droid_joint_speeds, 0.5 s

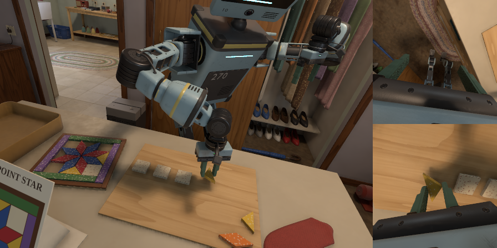R joints 119 61 -112 105 -94 71 65, 476 -348 841, 1 0 -100, -36 -93 0, 32. L joints 121 36 -65 114 107 -113 83, 407 149 1111, 0 0 -100, 0 -100 0, 110. Torso joints 417. Base. Camera 859 -741 1362, -69 49 -53, 52 85 11

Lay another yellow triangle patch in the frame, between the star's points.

[0.02, 0.84, -0.01, 0.47, -0.19, 0.12, -1.10, 0.72, 0.00, 0.00, 0.00, 0.00, 0.00, 0.00, 0.00, 0.00, 0.000, 0.000, 0.000, 0.000]
